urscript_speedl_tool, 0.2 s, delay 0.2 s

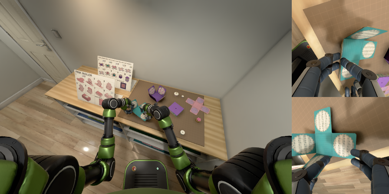R -9 695 374, -23 95 22, 69 32 -65, 45, tips 0 -32 146, 12 31 146, -12 31 146. L -122 696 407, 23 97 9, 66 -22 72, 0, tips 0 7 145, 12 -7 147, -12 -7 146. Base. Head 0 52. Camera 807, 0 79 62, 100 0 0

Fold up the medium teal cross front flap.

speedl(in_tool([0.001, 0.013, 0.077, 0.10, 0.03, -0.01]), a=5) # right
rq_move(164) # right
set_thumb([0.000, 0.000, 0.000]) # right
set_index([0.000, 0.000, 0.000]) # right
set_middle([0.000, 0.000, 0.000]) # right
speedl(in_tool([0.003, 0.001, 0.002, 0.00, 0.00, 0.00]), a=5) # left
rq_move(255) # left
set_thumb([0.000, 0.000, 0.000]) # left
set_index([0.000, 0.000, 0.000]) # left
set_middle([0.000, 0.000, 0.000]) # left
set_base([0.000, 0.000, 0.00])
set_head([0.00, 0.00])
